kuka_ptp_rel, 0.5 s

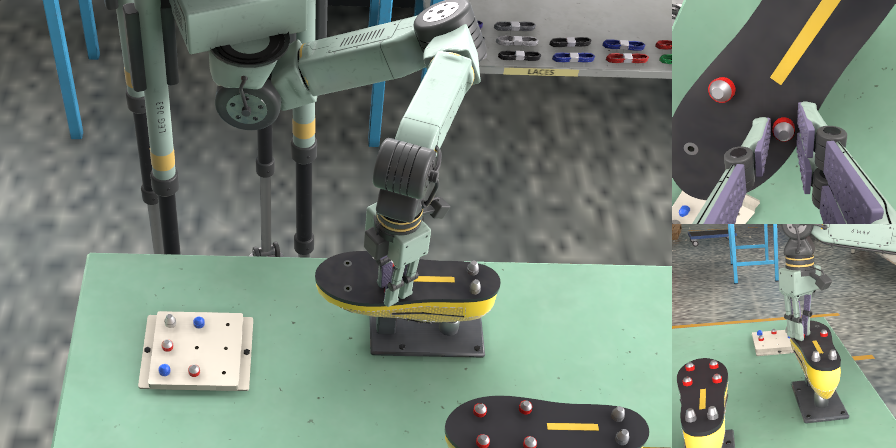R joints -66 116 76 101 62 97 -144, 681 76 156, 0 0 -100, 97 25 0, 21. Torso joints 555. Base. Camera 1589 -390 1460, -61 25 -76, 34 94 4

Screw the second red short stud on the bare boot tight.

PTP_REL {A1 1.44, A2 -4.64, A3 -3.25, A4 -0.29, A5 3.28, A6 4.35, A7 6.83}
GRIP(8.4)
